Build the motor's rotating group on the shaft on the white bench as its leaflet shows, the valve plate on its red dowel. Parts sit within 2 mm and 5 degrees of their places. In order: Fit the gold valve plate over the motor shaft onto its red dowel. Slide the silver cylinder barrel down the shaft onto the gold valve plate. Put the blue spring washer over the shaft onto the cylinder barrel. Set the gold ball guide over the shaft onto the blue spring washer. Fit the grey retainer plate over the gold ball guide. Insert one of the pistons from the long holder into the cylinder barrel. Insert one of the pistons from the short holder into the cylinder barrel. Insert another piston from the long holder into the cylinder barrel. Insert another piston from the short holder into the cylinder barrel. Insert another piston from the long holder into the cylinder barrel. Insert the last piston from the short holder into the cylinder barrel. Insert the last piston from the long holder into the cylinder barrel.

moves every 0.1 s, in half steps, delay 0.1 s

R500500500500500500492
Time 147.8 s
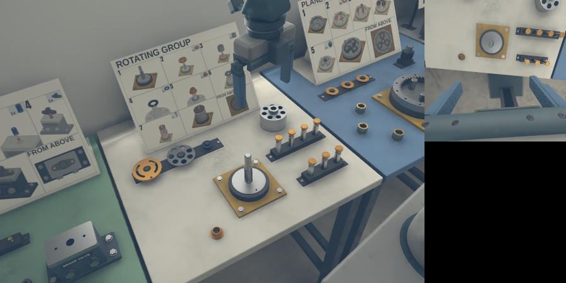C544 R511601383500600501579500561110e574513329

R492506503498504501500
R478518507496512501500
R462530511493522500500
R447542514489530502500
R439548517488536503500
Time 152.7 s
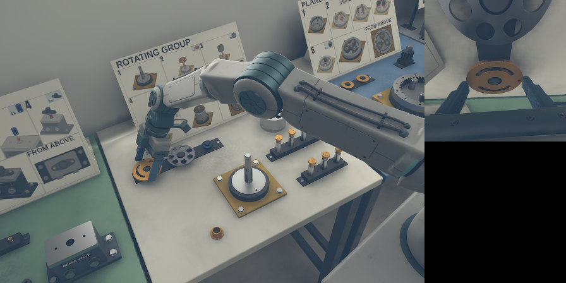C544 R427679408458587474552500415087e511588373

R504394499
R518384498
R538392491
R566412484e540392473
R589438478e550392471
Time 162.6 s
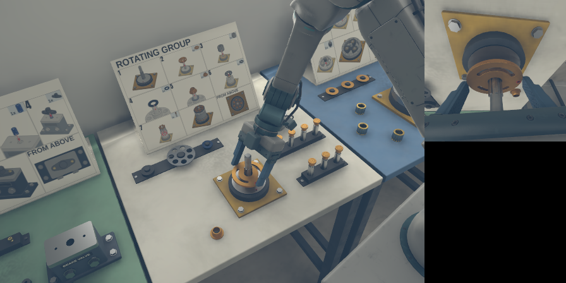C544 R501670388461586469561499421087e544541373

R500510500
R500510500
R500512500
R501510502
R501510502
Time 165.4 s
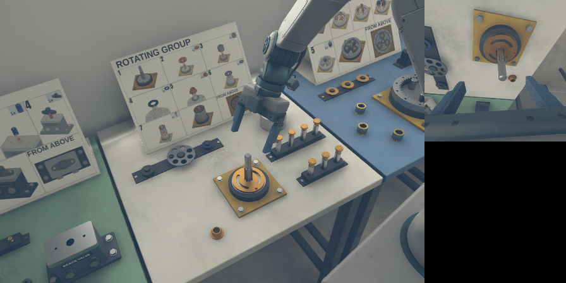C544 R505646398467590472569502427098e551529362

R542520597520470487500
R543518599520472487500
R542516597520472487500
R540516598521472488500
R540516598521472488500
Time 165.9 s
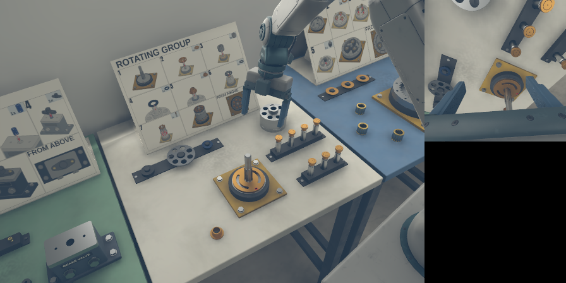C544 R515651423484597481585504448098e548537371

R540516598520472487500
R540518598520472487500
R535532587517474489500
R529550572516478492500
R517556544511486495500
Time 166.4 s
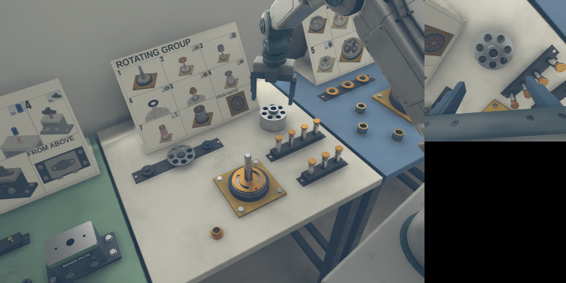C544 R525656448497600495596501471098e546547381

R509548520
R501528504
R500512500
hold
hold
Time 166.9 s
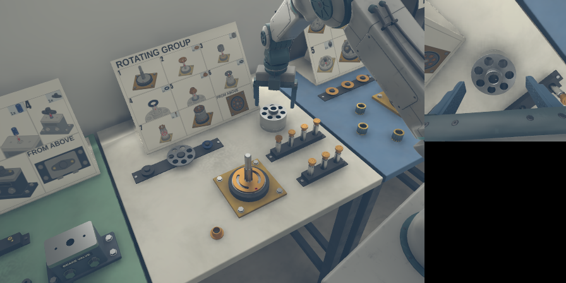C544 R527666454499600500597500477098e545554386

R498518504
R496538505
R496554505
R499554503
R501550502
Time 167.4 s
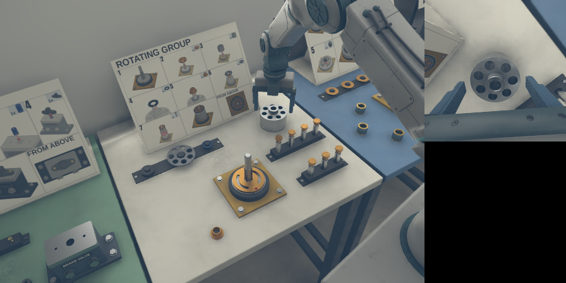C544 R527672454499600500597500477098e544558388

R500540500
R500522500
hold
R500500500
R499500498500500500473
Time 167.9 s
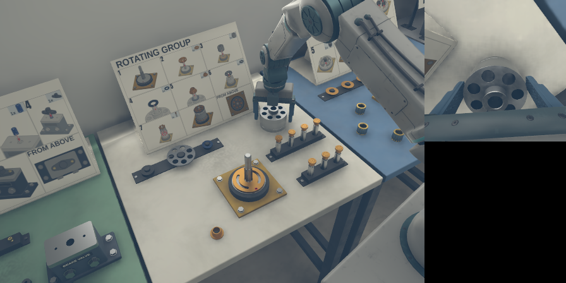C544 R527680455499600500597501476098e543563391

hold
hold
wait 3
R500490500
R500482500
R500470500
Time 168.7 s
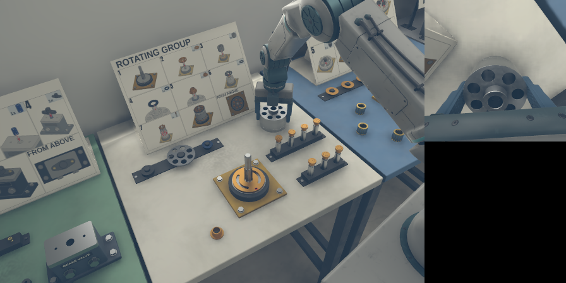C544 R527680454499600500597501476085e543563391

R500458500
R499442503
R501422502
R501404502
R502398499e500454468
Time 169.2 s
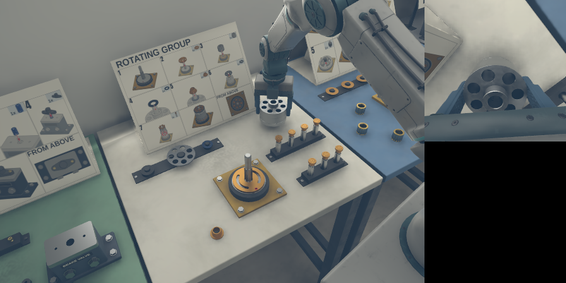C544 R527672455500600499597500477085e544558388

R500400493e501454466
R493400486502502499500e506450462
R490402471502506499500
R486412454500508500500
R476432436501510502500
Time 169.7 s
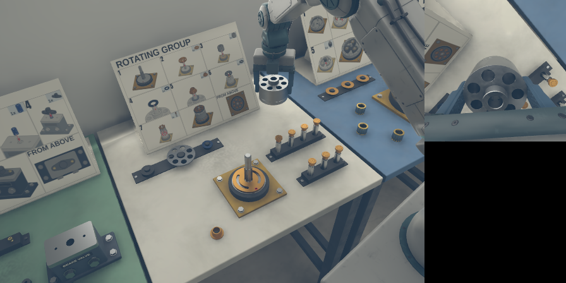C544 R526649452500600500597500475085e545546379

R470450424500512500500
R469468415500514500500
R468480413500516500500
R467488411500516500500
R467488411500516500500
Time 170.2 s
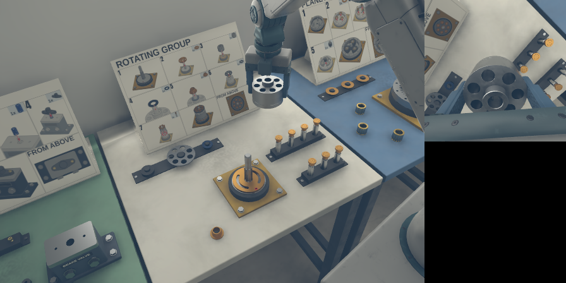C544 R519640433500600500593500464085e544534364

R468488410500514500500
R469488412500514500500
R468488413498516501500
R468488413498516501500
R469488415500514500500
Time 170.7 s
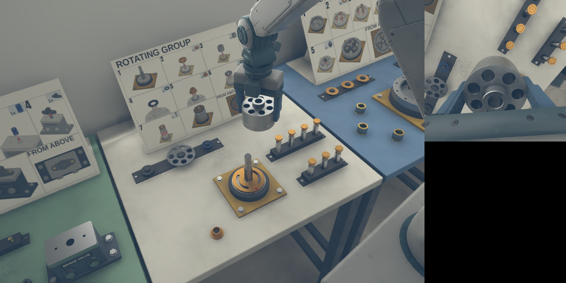C544 R510640411500600500587500452085e543528350

R471488418500514500500
R473490429500512500500
R480496441500510500500
R488504465
R495510482
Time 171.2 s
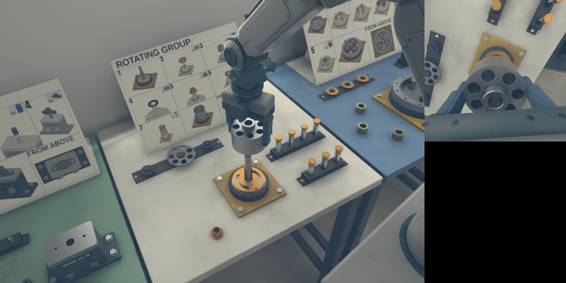C544 R503641392500600500581500442085e543524339

R499504496
hold
hold
hold
hold
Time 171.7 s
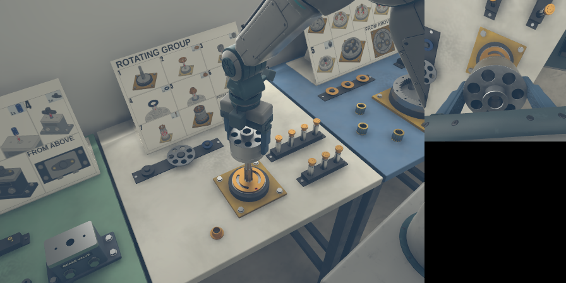C544 R502644390500600500581500441085e542525339

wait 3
R502488499
hold
hold
R502502499500502500500
R503518501
R503528501
R501528502
R502532499
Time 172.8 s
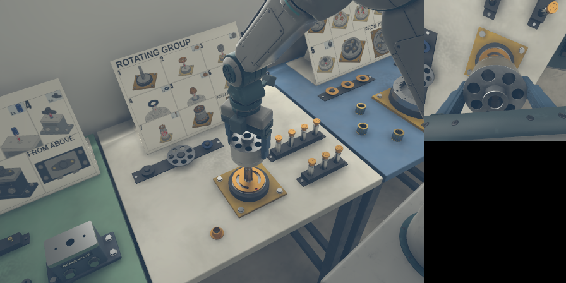C544 R503649390500600500580500440085e539527341

R502538499
R502540499
R502540499
R502540499
R502540499
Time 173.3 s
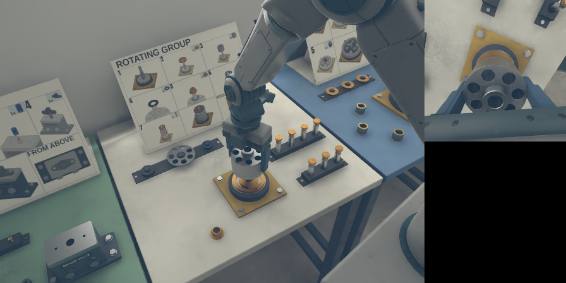C544 R502661390500600500580500440085e533533346

R503534501
R502528499
R502512499
hold
hold
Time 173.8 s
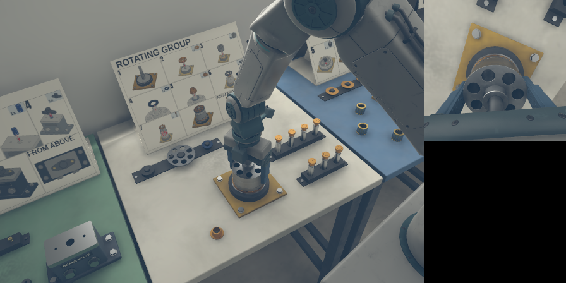C544 R502671390500600500580500440085e528538350

R502488499500500500500
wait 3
R500500500500500500511
hold
R502500499
hold
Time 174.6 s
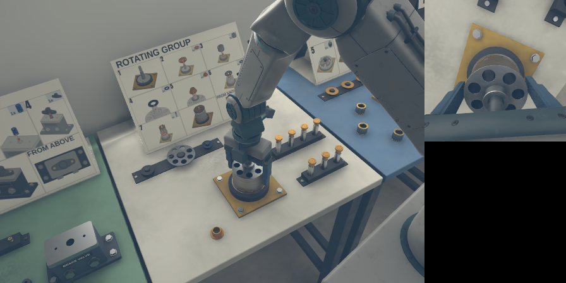C544 R502671390500600500580501440096e528539351

R503498498
R502480499
R502456499
R500424500
R500402500
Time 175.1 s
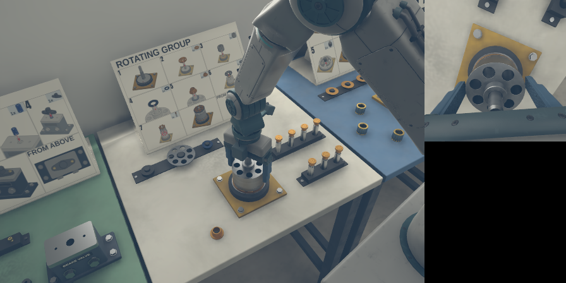C544 R502667390500600500580500440096e530536348

R490400514500494500500
R477418535500484500460
R458456560499472498460
R446494577499466498465
R440518586500460500500
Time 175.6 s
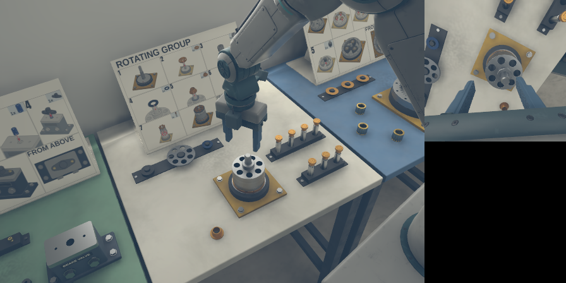C544 R498647396500600500586500449056e537529344

R438524587500460500500
R438522587500460500500
R438524587500460500500
R441536584501460502500
R445554576501464502500
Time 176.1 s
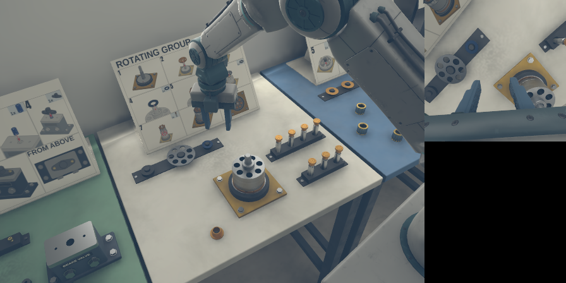C544 R483652418501600500598499482047e528545361

R457578558501474502500
R474594537500484500500
R487586516501492502500
R496564505
R500534500
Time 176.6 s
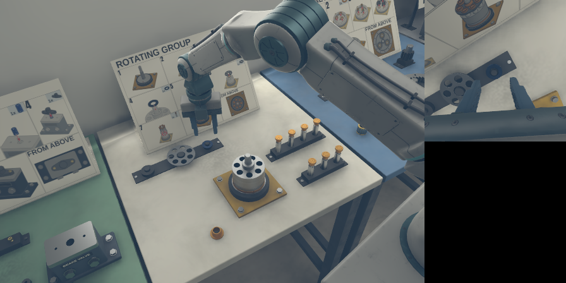C544 R473671431501600500600499502047e521566374

R502514499500500500500
hold
hold
R500516500
R500532500
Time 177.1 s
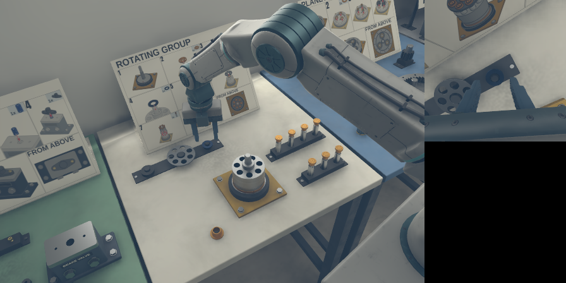C544 R473675431500600500600500502047e520569374

R500540500
R500532500
R500518500
hold
hold
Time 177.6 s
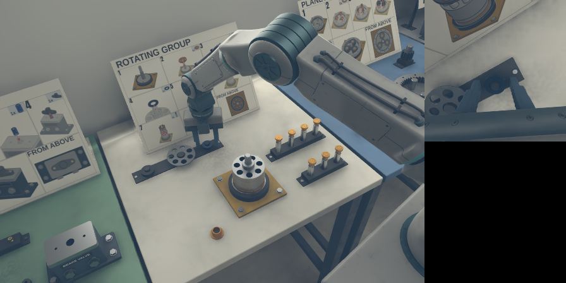C544 R473683431500600500600500502047e519573376

R501498502500500500460
R501500502500500500460
R500500500500500500464
hold
hold
hold
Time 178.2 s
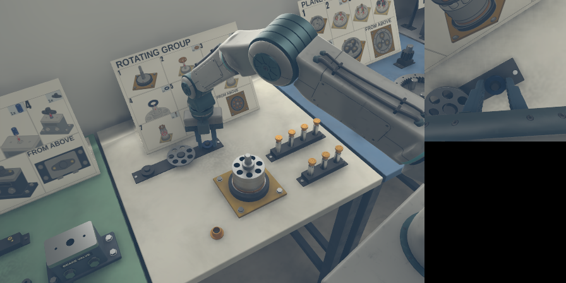C544 R473683431500600500600500502034e519573376

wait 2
R500476500
R500448500
R500414500
R505398497
R510390486
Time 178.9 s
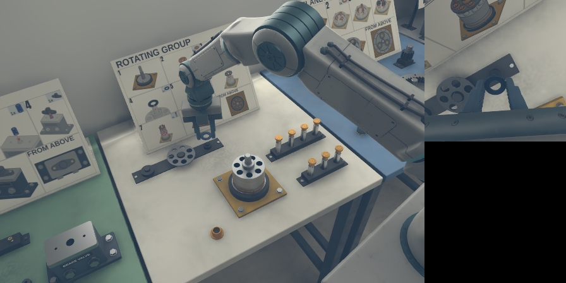C544 R473671431500600500600500502034e520568374

R520394472
R537414448
R551438429
R563466414
R565486407
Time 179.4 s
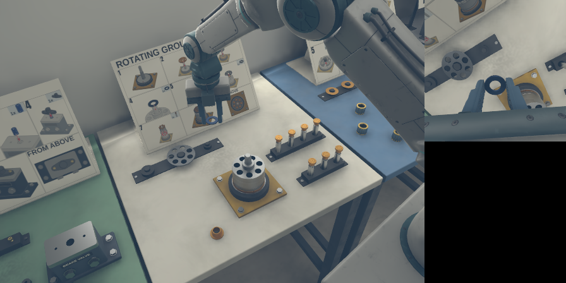C544 R481649419500600501600500503034e529546364

R566498405
R565500407
R563500411
R556502419
R542510440
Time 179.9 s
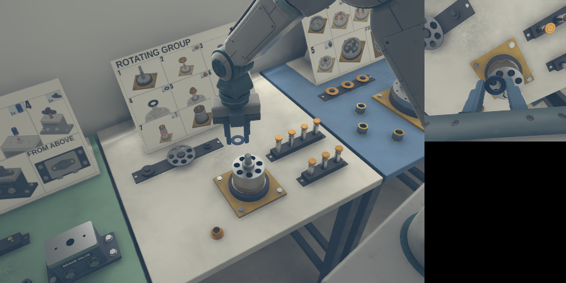C544 R498648396500600501600500503034e539530350

R524516464
R510514486
hold
hold
hold
hold
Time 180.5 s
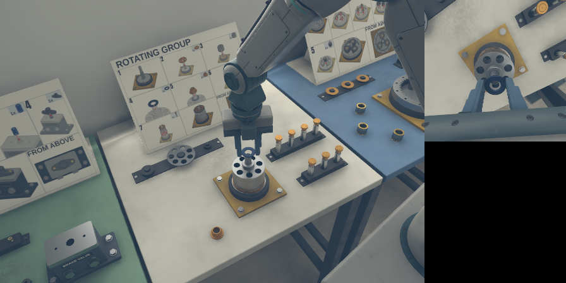C544 R503651389500600500600500503034e542527346

hold
hold
R498500501
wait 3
R501512502
R499526503
R499534503
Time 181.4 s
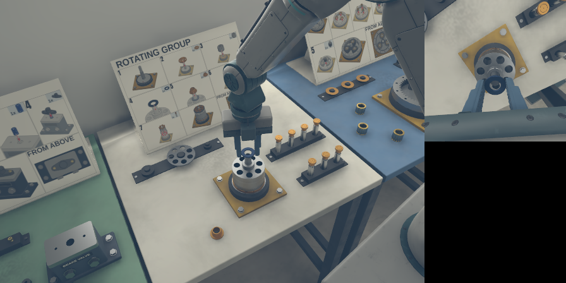C544 R503652390500600500600500503034e542527347

R498532501
R500530500
R500528500
R500518500
hold
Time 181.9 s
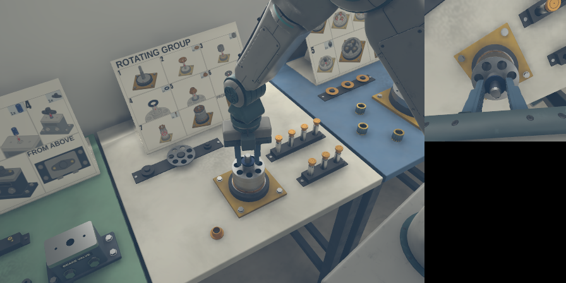C544 R502660390500600500600500503034e538531350

hold
R500502500500500500511
hold
hold
hold
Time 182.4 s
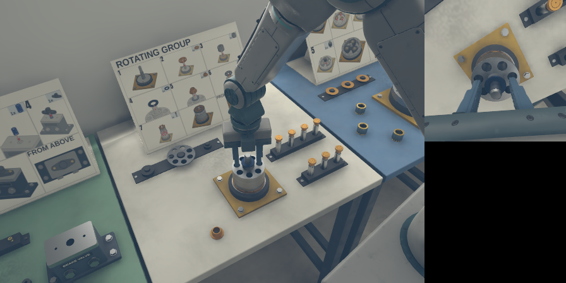C544 R502661390500600500600500503045e537532350

R503496501
R501478502
R499456498
R493434490498496501500
R486428476498492501495
R469456454500484500500
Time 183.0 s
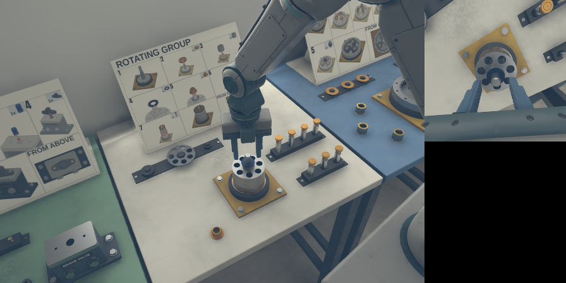C544 R501651389500600500600500505045e541528347

R452494429500476500500
R443520415500470500500
R443524415500468500500
R446528416500470500500
R445536419500472500500
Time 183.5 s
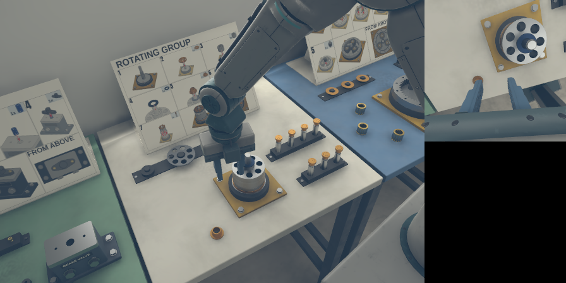C544 R489651370500600500596500527040e540526339

R452552429500474500500
R461568442500478500500
R477582462500486500500
R488586482
R497570495
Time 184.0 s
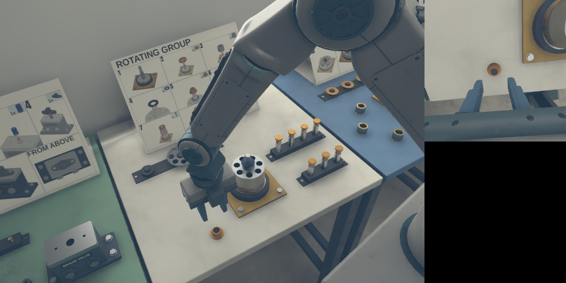C544 R480667355500600500590500544040e527535336

R500550500
R500524500
R500508500500498500500
hold
hold
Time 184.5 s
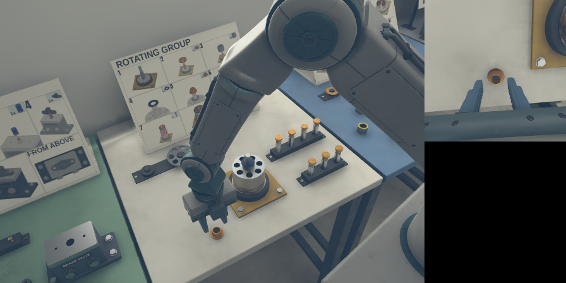C544 R479676355500600500589500545040e520541338

R502518499
R503536498
R504542499
R503534501
R503522501
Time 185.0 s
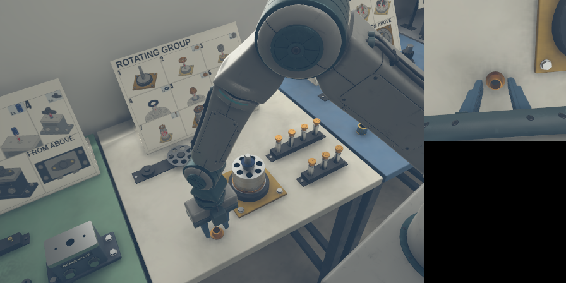C544 R480682355500600500589500545040e517545339

hold
hold
R500498500500500500460
hold
hold
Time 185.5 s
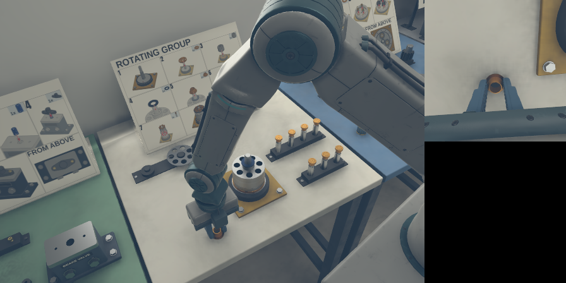C544 R480684355500600500589500545025e516547340

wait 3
R500478500
R500452500
R500422500
R502406499
R502396503
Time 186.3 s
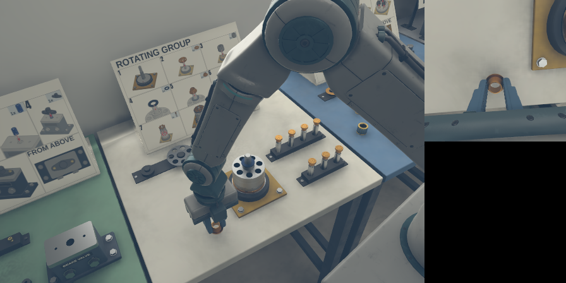C544 R480676355500600500589500545025e521541338

R508394512
R520404530
R534418550
R547444570
R553466582
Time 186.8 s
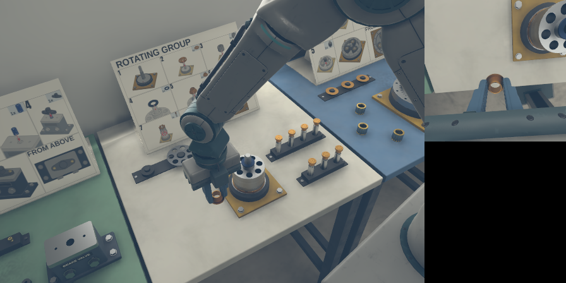C544 R484651360500600500589500545025e537527335

R558486589
R556496590
R555500586500502500500
R549502576
R534510554500500500500
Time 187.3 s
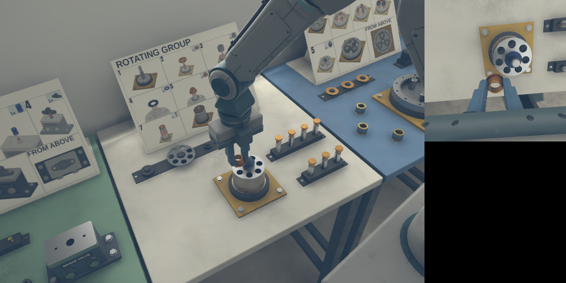C544 R497646382500600500589500545025e545525344

R520516533
R508514512
hold
R502500499
hold
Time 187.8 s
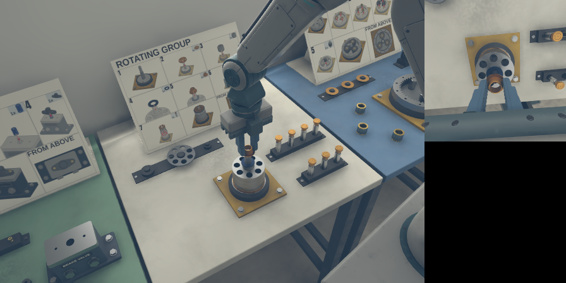C544 R502649390500600500589500545025e546526349

R498502501
R498512501
R498522501
R500528500
R500528500
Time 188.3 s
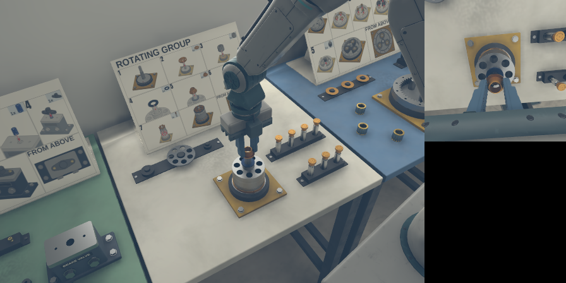C544 R502651390500600500589500545025e544527350

R500528500
R500526500
R500516500
hold
hold
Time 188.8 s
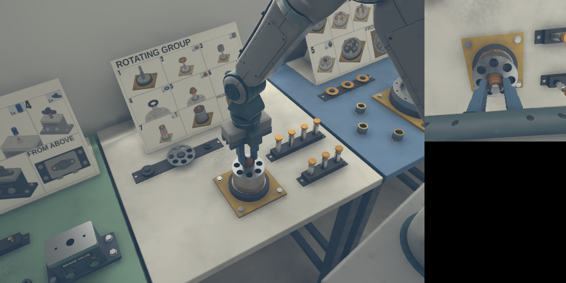C544 R502658390500600500590500545025e541530352

R500500500500500500511
hold
hold
hold
R500496500
R500474500
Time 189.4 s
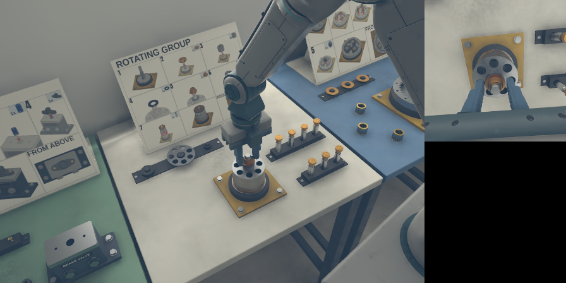C544 R502658390500600500590500544036e541530352

R495452503500500500540
R472448519500496500540e504490485
R444460538500494500540
R418488553500492500526
R408510560500490500500
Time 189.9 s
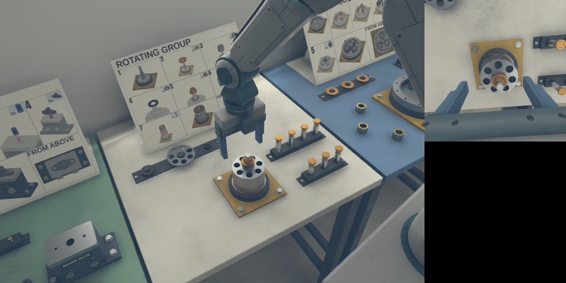C544 R497648394500600500589500546093e542529350

R404520562500490500500
R402522562500490500500
R403522561500490500500
R404524562501490502500
R408534560501490502500
